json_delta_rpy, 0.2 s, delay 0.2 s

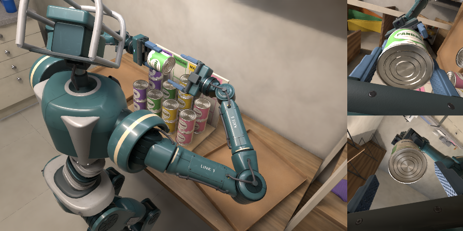R 365 -81 389, -1 100 -1, -64 -1 -77, 92. L 361 16 388, -1 -100 0, -1 0 -100, 74. Base. Camera -258 -561 914, 57 44 -70, 66 -75 7

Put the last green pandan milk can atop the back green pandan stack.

{"right": {"position": {"x": -2.6, "y": 10.1, "z": 0.0}}, "left": {"grip": 0.58}}
